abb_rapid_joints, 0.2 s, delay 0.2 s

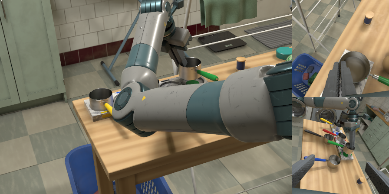R joints 38 47 -20 134 -102 71 -16, 548 -144 251, 45 74 -51, 89 -35 28, 128. L joints 59 21 -42 76 -119 83 -19, 790 101 81, 30 -43 -85, -82 -57 0, 5. Torso joints 718. Camera -361 642 737, 80 -29 -52, -37 -93 -6
T_ROB_R: MoveAbsJ [38.4,47.4,-19.7,133.8,-101.9,70.9,-16.4], vmax, fine, tool0;
T_ROB_R: g_MoveTo 128.0;
T_ROB_L: MoveAbsJ [58.8,20.9,-41.7,76.5,-119.3,82.9,-19.0], vmax, fine, tool0;
T_ROB_L: g_MoveTo 5.4;
Set_torso [718.5];

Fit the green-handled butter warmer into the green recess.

T_ROB_R: MoveAbsJ [38.4,47.4,-19.6,133.9,-101.9,70.9,-16.4], vmax, fine, tool0;
T_ROB_L: MoveAbsJ [57.6,19.7,-41.3,75.7,-120.7,82.1,-19.5], vmax, fine, tool0;
T_ROB_L: g_MoveTo 0.2;
